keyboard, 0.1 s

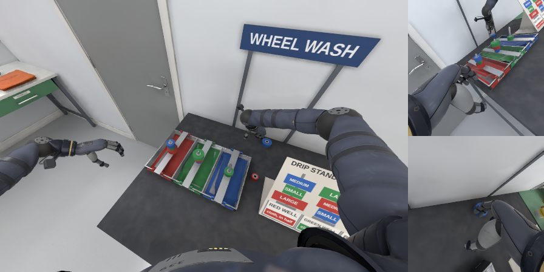R 282 634 529, -6 100 4, 95 5 30, 75, tips 15 2 124, 24 91 125, 7 92 126, -10 41 66, -21 39 59. L -402 548 325, 35 93 -5, -75 25 -61, 60, tips 15 -9 124, 21 -84 125, 4 -84 125, -13 -84 122, -27 -86 109. Base. Head -8 50. Camera 714, 0 77 64, 100 0 0

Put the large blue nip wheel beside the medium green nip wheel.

R> d30 f5 i1 e3 l1 x1 L> x1
